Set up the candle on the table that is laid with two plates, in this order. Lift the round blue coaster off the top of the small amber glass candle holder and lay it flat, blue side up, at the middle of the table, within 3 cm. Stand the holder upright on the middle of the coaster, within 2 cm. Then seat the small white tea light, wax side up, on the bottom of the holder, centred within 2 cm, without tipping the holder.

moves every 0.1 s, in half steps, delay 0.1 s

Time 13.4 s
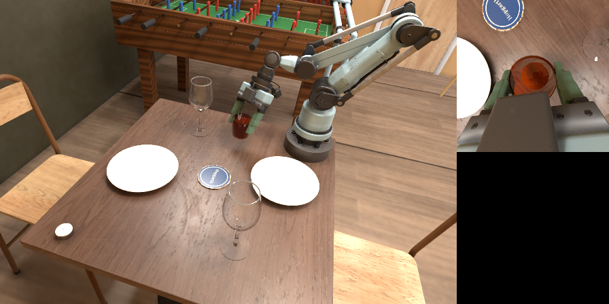C540 R520635439464587466431500572065

R443494401498514500500
R443494401500514500500
R443498401500514502500
R445502406498514502500
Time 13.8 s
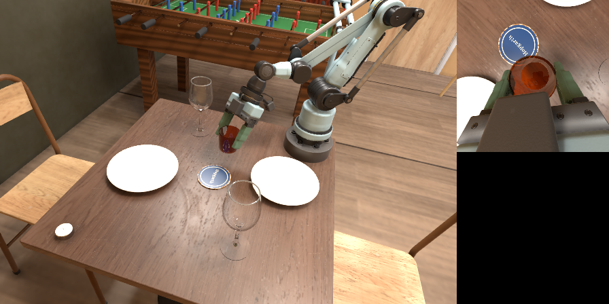C540 R509633420462587469438500578065

R451510416498514500500
R466524442498512500500
R482536468500508500500
R493530489
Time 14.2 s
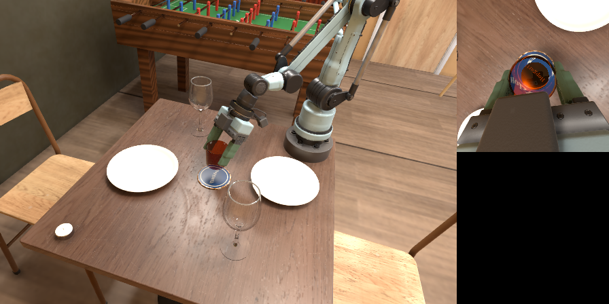C540 R502636405459587472445500583065

hold
hold
hold
R500518500
R502534500
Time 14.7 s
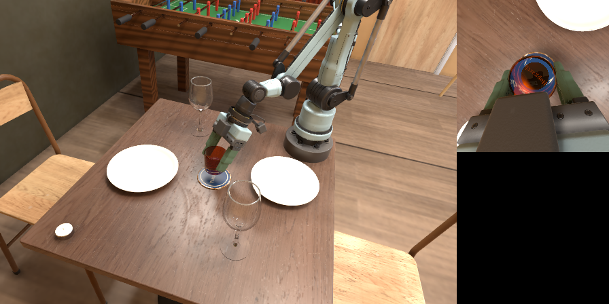C540 R501639404458587473445500584065

R502538500
R502530500
R500518500
R500508500500500500518
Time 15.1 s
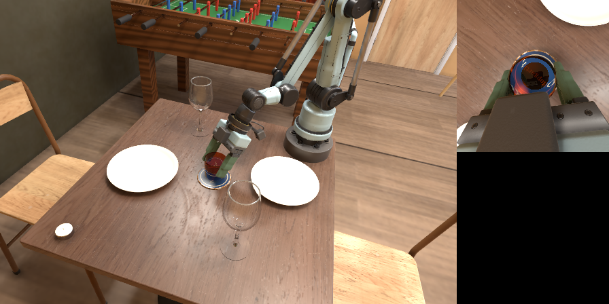C540 R501646404458587473445500584065

hold
hold
hold
hold
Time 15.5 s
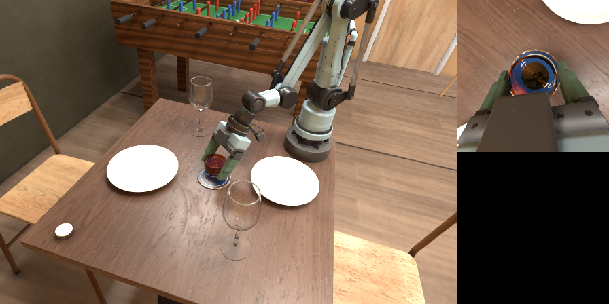C540 R501647404458587473445500584082

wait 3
R502482502
R502464502
R496450499500500502500
R480448488499502504500
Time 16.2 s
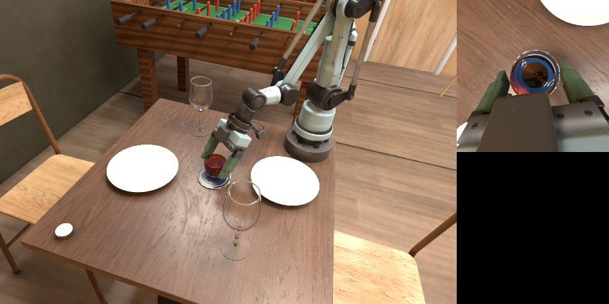C540 R501643405458587473445500584083

R452458470495502509500
R423470453493502511479
R404484444492502513500
R400492440492502513500
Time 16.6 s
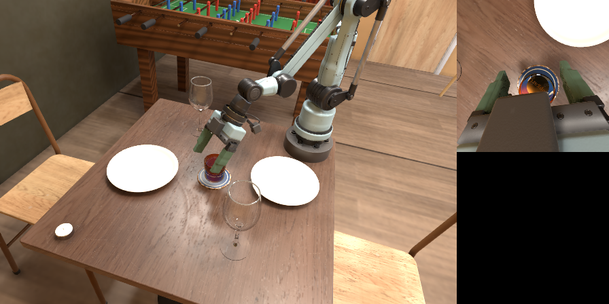C540 R493635400454584471446500584083

R401496440494502513500
R401498440493500511500
R400498440493500511500
R400498440493502511500
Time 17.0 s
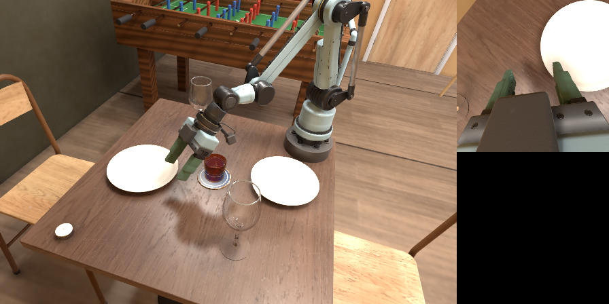C540 R474634387448579468447499585062

R400498440493502511500
R401500440493502511500
R400498440493502511500
R401498440493502511500
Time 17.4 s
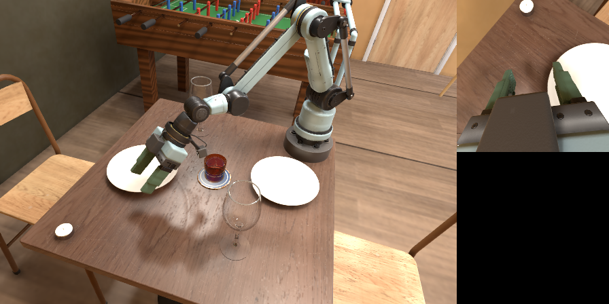C540 R455634375442574465448500585062

R400498440493502511500
R401500440493500511500
R401502440494500513500
R408506443494502513500
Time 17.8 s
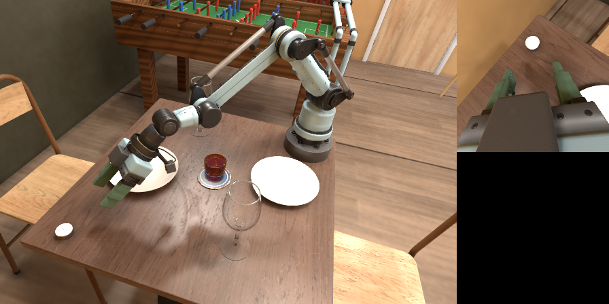C540 R436634363437568463449500586062

R426514455493502511500
R450524470495502507500
R472520485497500504500
hold
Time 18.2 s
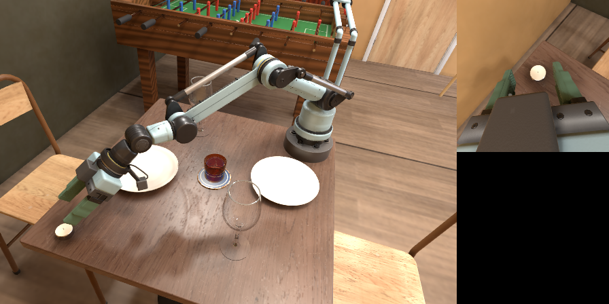C540 R422636354433563461450500586062

hold
hold
R492522501
R484544500500502502500
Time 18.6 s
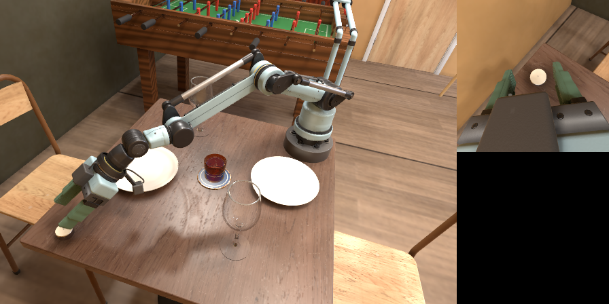C540 R420637353432561460450500586062

R480560499
R481560494
R485550496
R492536497
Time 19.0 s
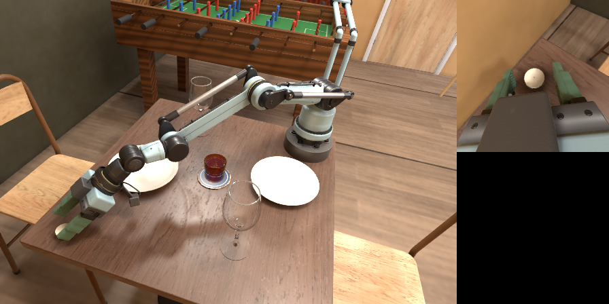C540 R416648353431561461450500587062

R496518499
hold
hold
R502500500500500500471
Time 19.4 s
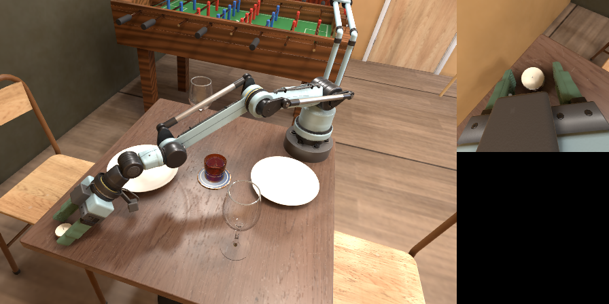C540 R415652352431561461450500587062

hold
hold
hold
hold
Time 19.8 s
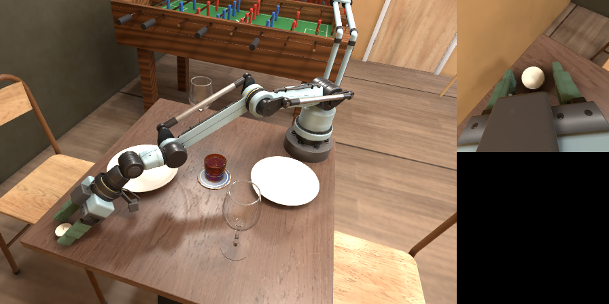C540 R416652352431561461450500587054

hold
hold
hold
R500500500500500500496
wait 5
R500482500499504494500
R504464501496510488500
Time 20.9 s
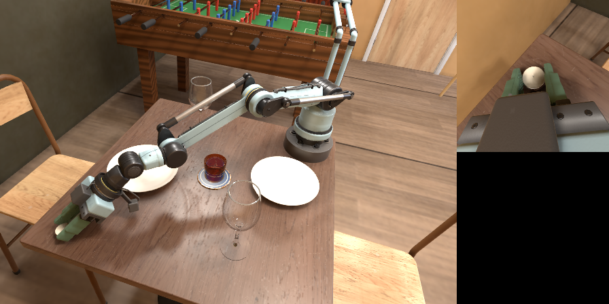C540 R416652352431561461450500587036

R511462505493516479500
R519472508492520471500
R526482511492524467500
R530490512491524465500
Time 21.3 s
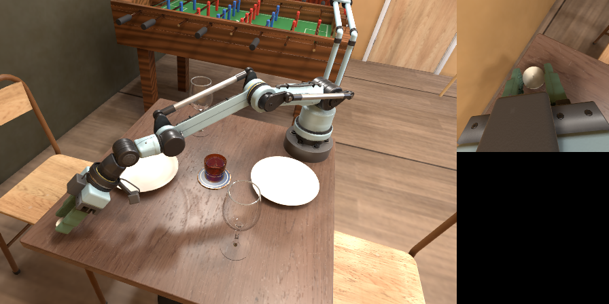C540 R418645354437570466461510592036

R534496514490524467500
R536498515489524465500
R541500517491524465500
R541500517491524465500
